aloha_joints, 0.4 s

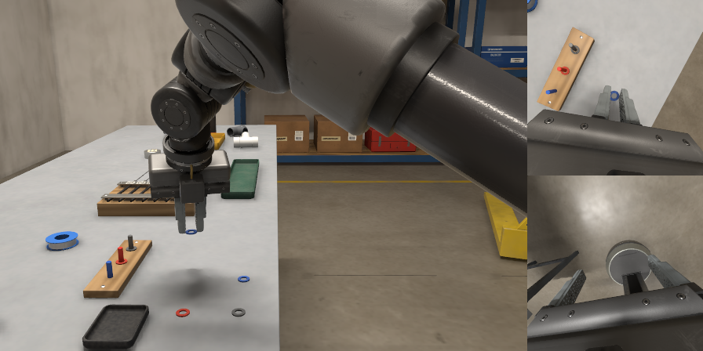R joints 147 -14 -126 88 -35 56 -158, 451 67 984, 0 0 -100, 0 -100 0, 110. L joints -26 128 2 75 -45 31 122, 531 687 926, 36 10 -93, 26 -97 0, 16. Torso joints 534. Camera -122 555 1175, 97 3 -26, 3 -100 -1
[-0.461, 2.232, 0.032, 1.312, -0.787, 0.533, 2.125, 0.15, 2.573, -0.237, -2.204, 1.541, -0.611, 0.985, -2.751, 1.00, 0.534]

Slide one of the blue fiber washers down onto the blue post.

[-0.480, 2.164, -0.100, 1.045, -0.755, 0.708, 1.903, 0.00, 2.573, -0.237, -2.205, 1.541, -0.611, 0.985, -2.751, 1.00, 0.534]
